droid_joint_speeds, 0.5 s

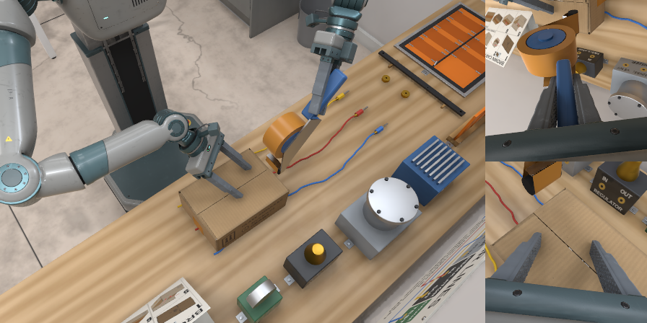R joints 66 31 -92 117 -153 61 62, 609 11 121, 55 41 -73, 60 -80 0, 79. L joints 77 58 -70 112 -91 55 -121, 656 195 340, 41 -59 -70, 2 77 -64, 22. Torso joints 790. Base. Camera 981 -294 1053, -39 32 -87, 61 79 2

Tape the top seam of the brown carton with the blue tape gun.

[0.00, 0.00, 0.00, 0.00, 0.00, 0.00, 0.00, 0.38, 0.32, -0.68, -0.19, -0.13, -0.38, 0.54, 0.49, 1.00, 0.000, 0.000, 0.000, 0.000]
